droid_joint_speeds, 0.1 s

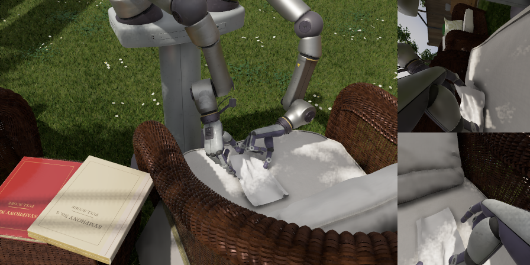R joints -16 95 91 34 -44 34, 501 4 470, 19 55 -81, 72 -65 -27, 44, tips 16 6 137, 27 96 138, 6 36 99, -11 31 88. L joints 34 102 71 -121 -51 -45, 478 97 415, 52 -54 -66, 51 82 -26, 45, tips 16 -5 137, 27 -98 139, 6 -36 96, -11 -30 85. Camera 1296 -434 1307, -73 29 -62, 37 93 -1

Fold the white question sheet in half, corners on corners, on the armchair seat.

[0.11, 0.01, -0.07, -0.12, 0.19, -0.05, 0.58, 0.000, 0.000, 0.000, 0.000, 0.000, 0.000, 0.000, 0.000, 0.000, 0.000, 0.000, 0.000, 0.00, 0.00, 0.00, 0.00, 0.00, 0.00, 0.57, 0.000, 0.000, 0.000, 0.000, 0.000, 0.000, 0.000, 0.000, 0.000, 0.000, 0.000, 0.000]
